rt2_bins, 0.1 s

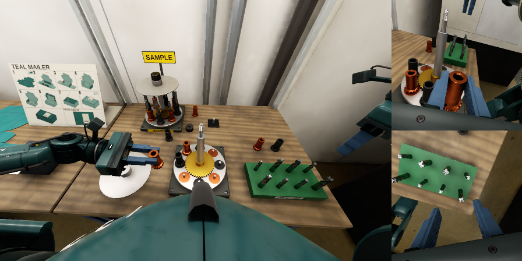R 321 -368 234, 0 0 -100, 51 -86 0, 50. L 308 129 173, 7 -98 -20, -100 -7 -1, 25. Base. Camera 109 4 487, 69 3 -72, 4 -100 0

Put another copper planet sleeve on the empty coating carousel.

0 128 128 128 128 128 128 138 128 115 121 128 128 128 255 128 128 128
